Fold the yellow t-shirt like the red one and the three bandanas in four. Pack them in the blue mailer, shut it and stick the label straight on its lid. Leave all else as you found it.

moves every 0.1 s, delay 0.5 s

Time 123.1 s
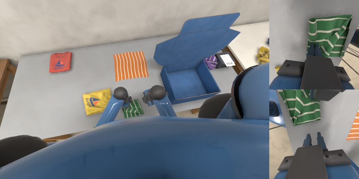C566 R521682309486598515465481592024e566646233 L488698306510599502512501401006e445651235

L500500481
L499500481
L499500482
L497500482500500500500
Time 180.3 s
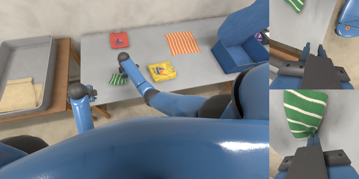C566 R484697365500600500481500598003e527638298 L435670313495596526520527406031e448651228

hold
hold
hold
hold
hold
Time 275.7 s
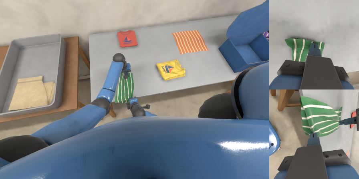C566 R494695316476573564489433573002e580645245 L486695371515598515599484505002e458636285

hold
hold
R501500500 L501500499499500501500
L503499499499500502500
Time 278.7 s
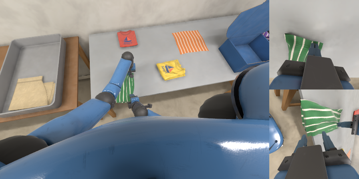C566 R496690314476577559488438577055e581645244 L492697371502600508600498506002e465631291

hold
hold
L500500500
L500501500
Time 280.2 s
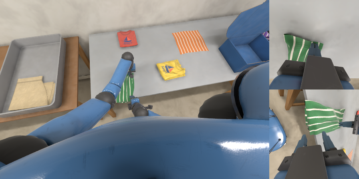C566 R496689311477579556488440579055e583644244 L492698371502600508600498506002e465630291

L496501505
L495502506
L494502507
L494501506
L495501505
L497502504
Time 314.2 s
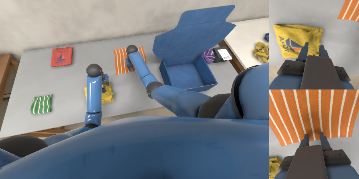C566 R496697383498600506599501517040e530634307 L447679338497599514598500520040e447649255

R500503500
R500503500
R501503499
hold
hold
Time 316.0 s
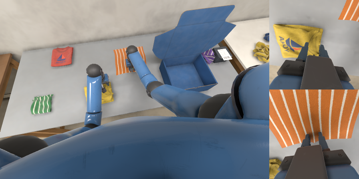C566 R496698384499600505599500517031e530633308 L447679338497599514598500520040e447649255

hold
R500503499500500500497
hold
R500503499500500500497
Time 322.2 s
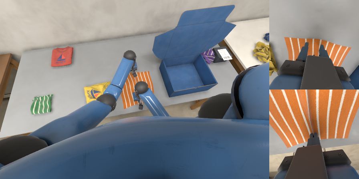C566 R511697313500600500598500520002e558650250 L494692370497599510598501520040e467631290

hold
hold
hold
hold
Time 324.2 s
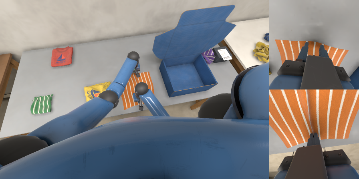C566 R511698312500600500598500520002e559650249 L498696371498599510598500520040e469629292

L500502500
L500503500
L500503500
L500502500
L499502500
hold
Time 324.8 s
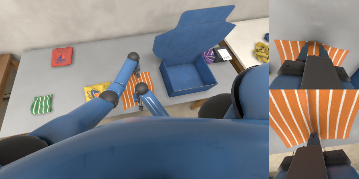C566 R511698312500600500598500520002e559650249 L498697371498599510598500520040e469629292

L500502500
hold
hold
hold
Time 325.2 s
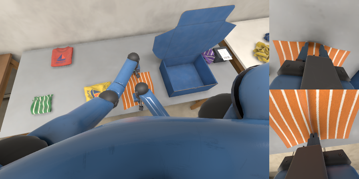C566 R511698312500600500598500520002e559650249 L498698371498599510598500520040e469628292

L500502500500500500497
L500503500
hold
L499503500500500500508
L499503500500500500497
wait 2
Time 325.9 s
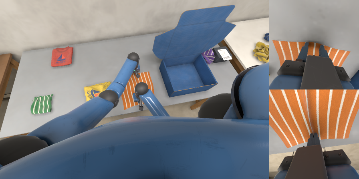C566 R511698312500600500598500520002e559650249 L498698372498599510598500520040e469628293

L500503500500500500496
L500503499500500500508
L500503499500500500497
hold
hold
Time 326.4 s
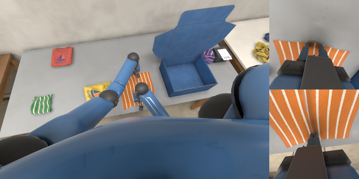C566 R511698312500600500598500520002e559650249 L498698372498599510598500520038e469628293

L499503499500500500497
L499504500500500500497
hold
L499503499
hold
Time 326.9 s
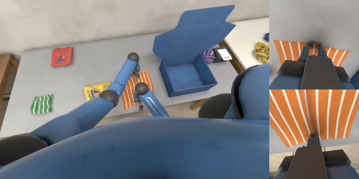C566 R511698312500600500598500520002e559650249 L498698372498599510598500520036e469628293

hold
L500503499500500500497
hold
L500503500500500500497
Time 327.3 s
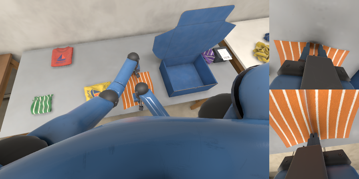C566 R511698312500600500598500520002e559650249 L498698372498599510598500520032e469628293

hold
L500503499500500500497
hold
L500503499500500500497
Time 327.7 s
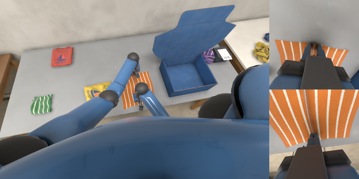C566 R511698312500600500598500520002e559650249 L498698372498599510598500520024e469628293

hold
L500503499500500500497
hold
L500503500500500500497
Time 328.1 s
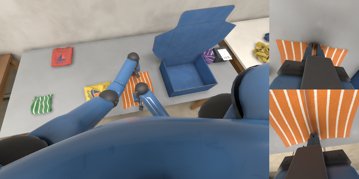C566 R511698312500600500598500520002e559650249 L498698372498599510598500520019e469628293

hold
L500503499500500500497
hold
L500503499500500500497
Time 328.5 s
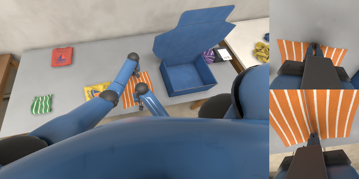C566 R511698312500600500598500520002e559650249 L498698372498599510598500520013e469628293

hold
hold
hold
hold
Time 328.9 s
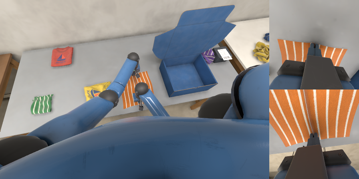C566 R511698312500600500598500520002e559650249 L498698372498599510598500520005e469628293

L499503499500500500508
hold
hold
hold
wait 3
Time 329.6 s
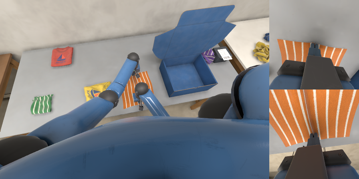C566 R511698312500600500598500520002e559650249 L498698372498599511598500520002e469628293

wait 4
R500499500501500500500 L499501499500500500505
R500498499 L499499500
R500494499501500500500 L500494500
R500489500502500501500 L500488501502500500500
R500484501504500502500 L500483502504500500500
R500480501504500502500 L499479503504500500500
R500477502505500503500 L499476504505500500500
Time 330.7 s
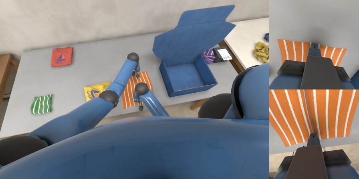C566 R511697312500600500598500520002e559650249 L498698372498599511598500520002e469628292

R499475504506500503500 L499475505506500500500
R499474505506500503500 L499475506506500500500
R499474507506500503500 L499475507506500500500
R499475508507500504500 L499475509507500500500
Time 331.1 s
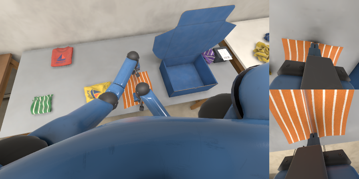C566 R511693312498600504598501520002e560650248 L498694372498599513598499520002e469630290

R498475509507500504500 L499475510507500500500
R499475510507500503500 L498475511507500500500
R499475511508500503500 L498475513507500500500
R498476512508500504500 L498476513507500500500
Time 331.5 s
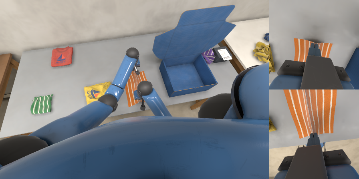C566 R511682314493599512598504520002e561650247 L498683374499598521598497519002e468632288

R498477512507500504500 L498476514507500500500
R498478512507500503500 L498478514507500500500
R498480511506500503500 L498480513507500499500
R498484510505500503500 L498484511506500499500
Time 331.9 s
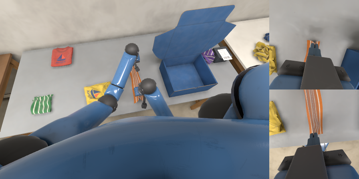C566 R510670318488596524598507521002e560650247 L497670379499595532598495519002e468632288

R499488508504500502500 L498488510505500500500
R499492505503500501500 L499493507504500500500
R499495503 L499496505
L499498503
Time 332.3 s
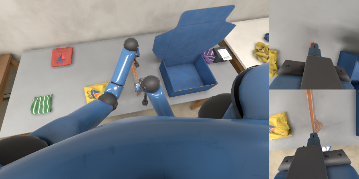C566 R509660324482592535597510521002e559650249 L497660384499591541598493518002e468631289

R500500499
R500501498500500500500
hold
hold
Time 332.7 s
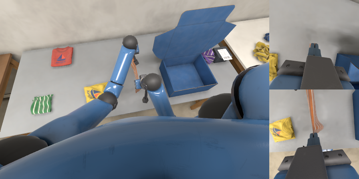C566 R509655327480589540597512522002e557651251 L496656387500589547598491518002e468630290

hold
hold
B500501500
B499503500
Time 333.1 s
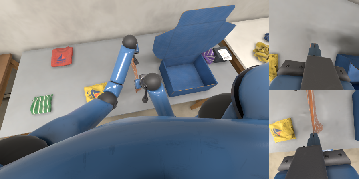C566 R509655328480589541597512522002e557651252 L496655388500588547598491518002e468630290

B498508500
B497514500
B495521500
B494528500
L498500500501500500500 B492534500
B491538500
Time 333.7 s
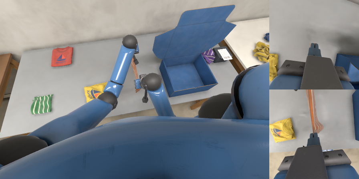C566 R508655328480589541597512522002e556651251 L496655388500588547598491518002e467630290

R499500498 B490542501
B490547501
L499500501 B489550500
B488553500
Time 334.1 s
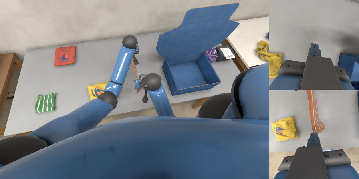C566 R508655327480589541597512522002e556651251 L495655388500589547598491518002e467630290

B487555500
B487557500
B487557500
B487557500
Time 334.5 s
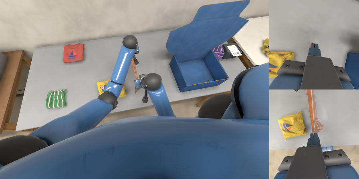C566 R508655328480589541597512522002e556651251 L496655388500588547598491518002e467630290

B487556500
B487555501
B488552501
B489549500
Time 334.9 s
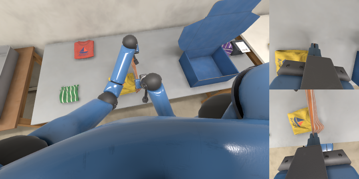C566 R509655328480589541597512522002e554651250 L496655388500588547598491518002e465630289

B490545500
B491541500
B492536500
B493530500
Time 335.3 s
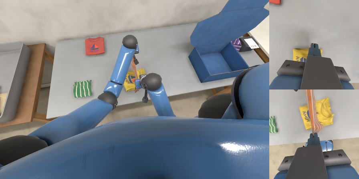C566 R509655328480589541597512522002e557651251 L496655388500588547598491518002e468630290

B494524500
B495518500
B497513500
hold
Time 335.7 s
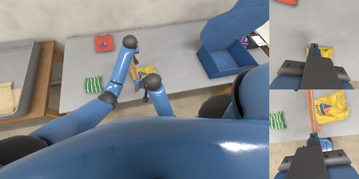C566 R509654328480589541597512522002e557651252 L496655388500588547598491518002e468630291

hold
hold
hold
hold
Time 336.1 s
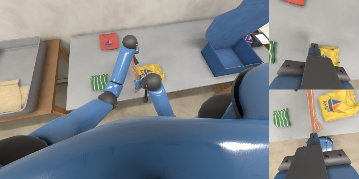C566 R509654328480589541597512522002e557651252 L496655388500588547598491518002e469630291

hold
hold
hold
hold
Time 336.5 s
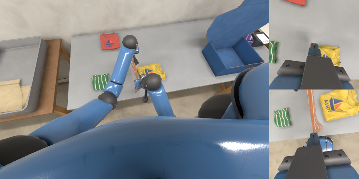C566 R509655328480589541597512522002e557651251 L496655388500588547598491518002e468630290

R501500500500500500500 L501500500500500500500
hold
hold
hold
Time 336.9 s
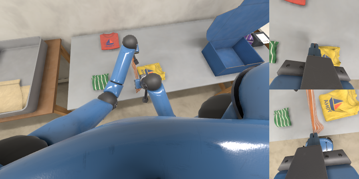C566 R509655328480589541597512522002e557651252 L496655388500588547598491518002e468630291

hold
hold
hold
hold
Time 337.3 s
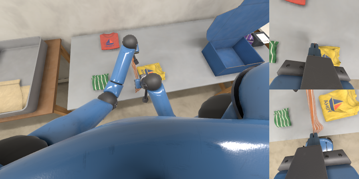C566 R509654328480589541597512522002e557651251 L496655388500588547598491518002e468630290

hold
hold
hold
hold
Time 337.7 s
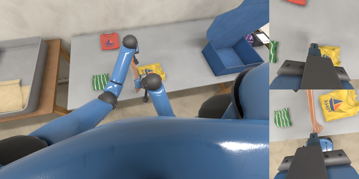C566 R509654328480589541597512522002e557651251 L496655388500588547598491518002e468630290

hold
hold
hold
hold
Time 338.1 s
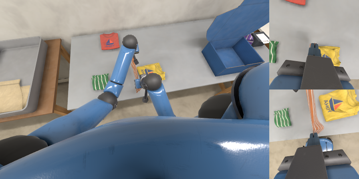C566 R509654328480589541597512522002e557651251 L496655388500588547598491518002e468630290

hold
hold
hold
hold
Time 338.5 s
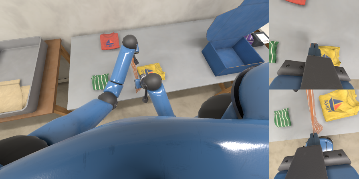C566 R509654328480589541597512522002e557651251 L496655388500588547598491518002e468630290

hold
R500502498499500500500 L500502499
R500504497498500499500 L501503498499500500500
R500508495497500498500 L502506496498500499500
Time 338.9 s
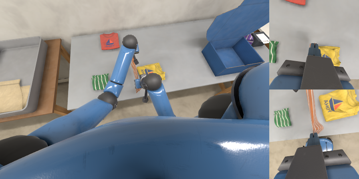C566 R509654328480589541597512522002e557651251 L496655388500588547598491518002e468630290

R499511493496499498500 L502510494497501499500
R499515491494499497500 L500515492496501499500
R498517490493500496500 L498518490494500499500
R494518490492501496500 L494519489493500498500
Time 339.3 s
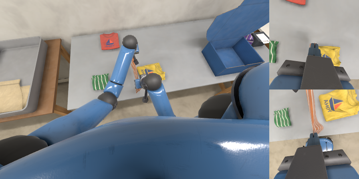C566 R509655328480589540597512522002e557651251 L496655387500589547598491518002e468630290

R490518490493500496500 L490518490493501498500
R484514491495500497500 L484514492495501498500
R480509492496500498500 L480509493497500498500
R478506493497500499500 L478507493498500497500
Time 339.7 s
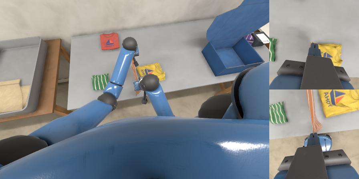C566 R508660325483592535597510522002e557650251 L496659385501590543598490517002e467631289

R478506494498500499500 L478507494498501497500
R478507495498500499500 L478507494498501498500
R478508495497500499500 L478508495498500498500
R479509495497500499500 L479509495497500498500
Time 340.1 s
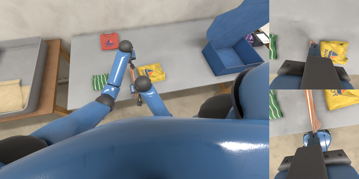C566 R504667321488596526598506520002e556651253 L492667381504594534598489517002e464633288

R479510495498500499500 L479510495497500498500
R480511496498500499500 L480511496498500498500
R481513496497500498500 L481513496498501497500
R482514496496500498500 L482515496497501497500
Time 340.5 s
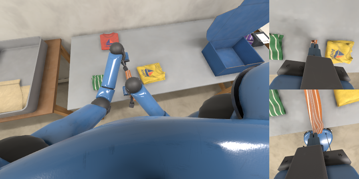C566 R493671318491597522598505520002e552651258 L481670378509595530598486517002e459636285

R484516496496500498500 L483517496497500498500
R485518497496500498500 L485518497497500498500
R485518497496500498500 L486518497497501498500
R486518497496500498500 L486518497497501498500
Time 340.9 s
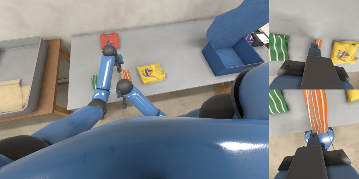C566 R484676316493598518598503520002e547651262 L472675376512596527597483517002e454638283

R487519497496500498500 L487519497497500498500
R488519497497500498500 L488518497497500498500
R490517498498500498500 L490517498497500499500
R493514498498500498500 L492514499498500499500
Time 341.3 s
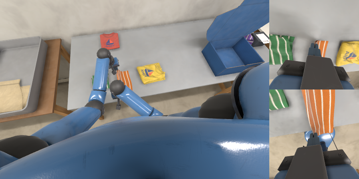C566 R478682315497599513598501519002e542650265 L466682374515596523597480517002e450639282

R495511498498500499500 L495511499
R497507499 L497507499499500500500
R498503500499500500500 L498504499
R499502500
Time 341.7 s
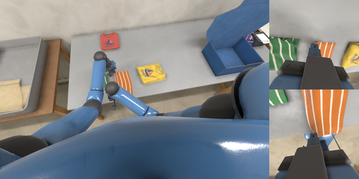C566 R471692313501600507598498519002e538649268 L459691373519597517596478518002e447639283

hold
hold
L500500499
hold
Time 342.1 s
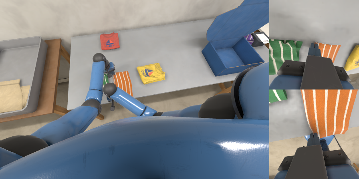C566 R469696313502600504598497519002e535649269 L457696373519597515596478518002e446638284

hold
L501500500
R501500500
hold
hold
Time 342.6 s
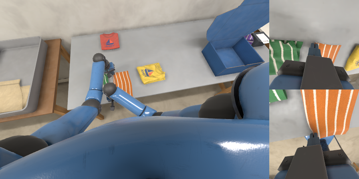C566 R469696313502600504598497519002e535649269 L457696373519597515596478518002e446638284

hold
R500499499500500500540 L500499500500501500540
R500498499500500500540 L500498500499501500540
R500498500500500500540 L500498500499500500540
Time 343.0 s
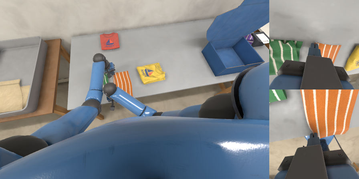C566 R469696313502600504598497519002e535649269 L457696372519597515596478518002e446638284

R500498500500500500540 L500498500500499500540
R500498500500500500539 L500498500500500500540
R501497500501499500500 L500497499501501500540
R503491501502496501500 L498491499502502501500
R505486501503492502500 L495485497504504503500
R508483502504490503500 L492481495505505504500
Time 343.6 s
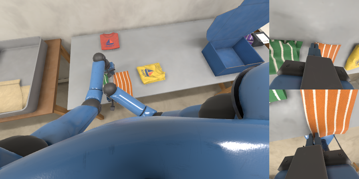C566 R469696313502600504598497519009e535649269 L457696373519597514596478518002e446638284

R511483503505489503500 L491481493505506505500
R513487504505487503500 L491485491506507506500
R514493504506486502500 L492489490507509506500
R513496503507486501500 L494493488506511507500
